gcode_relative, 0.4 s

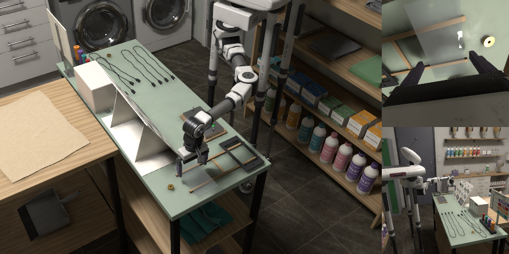R 849 252 47, 0 -1 -100, 95 -32 0, 110. Base. Camera 1744 911 1287, -59 -44 -68, -61 79 2

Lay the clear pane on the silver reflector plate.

G91 G1 X0.1 Y0.5 Z-20.3
